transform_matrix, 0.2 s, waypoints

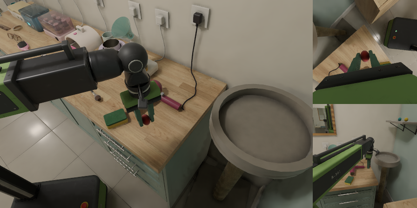R 682 110 1006, 0 -1 -100, -94 -33 0, 30. Camera 722 -274 1538, 0 64 -76, 99 -10 -8
matrix: 0.334 -0.943 0.001 0.682 -0.943 -0.334 -0.010 0.110 0.010 0.002 -1.000 1.006; gripper: 0.030

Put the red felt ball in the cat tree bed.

matrix: 0.601 -0.795 0.079 0.779 -0.788 -0.606 -0.105 0.098 0.131 0.001 -0.991 1.009; gripper: 0.029
